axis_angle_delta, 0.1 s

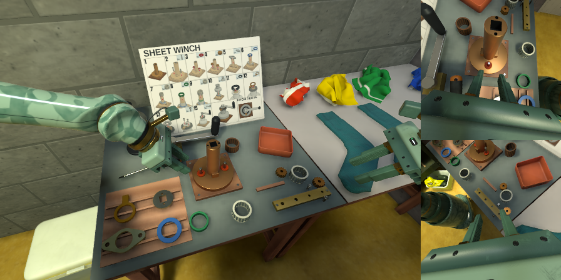R 476 -297 930, 8 57 -82, 99 -15 0, 39. L 496 109 875, 15 -55 -82, -97 -26 0, 32. Base. Head 6 46. Camera 180 8 1296, 70 7 -72, 10 -100 0

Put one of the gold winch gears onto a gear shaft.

right position: 0.5 0.1 -1.3; rotation: 0.00 0.00 -1.00 9.5
left position: -1.0 2.0 2.8; rotation: 0.00 0.00 -1.00 9.0
base: 0.0 0.0 0.0
head: 0.1 0.0
